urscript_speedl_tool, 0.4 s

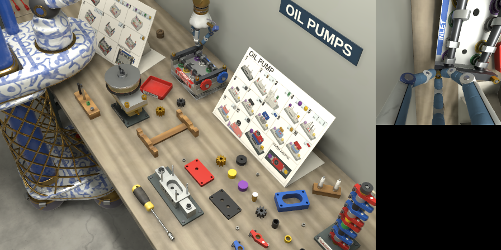R 57 1118 1474, 0 100 0, -98 -1 -17, 11, tips 0 -14 147, 12 7 147, -11 6 147. Base. Camera 1236, 0 74 67, 100 -1 0

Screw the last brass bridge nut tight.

speedl(in_tool([0.000, 0.000, -0.001, 0.00, -0.01, 1.05]), a=5)
rq_move(255)
set_thumb([0.000, 0.023, -0.016])
set_index([-0.031, -0.018, -0.023])
set_middle([0.031, -0.018, -0.025])
set_base([0.000, 0.000, 0.000])
